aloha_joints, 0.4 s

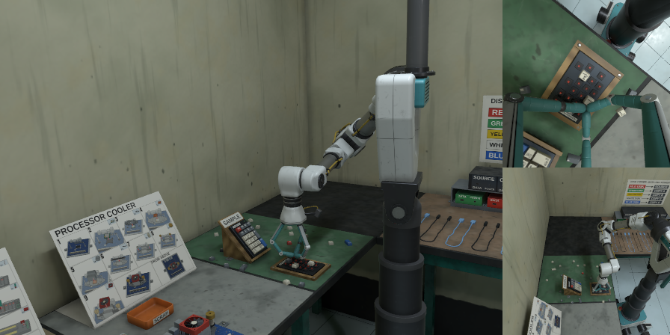R joints 46 42 -92 126 45 -85 2, 352 -89 31, 0 0 -100, 9 100 0, 3, tips 0 -8 166, 7 4 166, -7 4 166. Torso joints 505. Base. Camera -156 1266 724, 42 -88 -24, -91 -42 -6
[0.807, 0.728, -1.608, 2.195, 0.785, -1.476, 0.041, 0.01, 0.000, -0.008, 0.166, 0.007, 0.004, 0.166, -0.007, 0.004, 0.166, 0.505, 0.000, 0.000, 0.000]

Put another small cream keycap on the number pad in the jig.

[0.895, 0.883, -1.571, 2.145, 0.915, -1.378, -0.253, 0.23, 0.000, -0.027, 0.167, 0.023, 0.013, 0.168, -0.023, 0.013, 0.168, 0.505, 0.000, 0.000, 0.000]
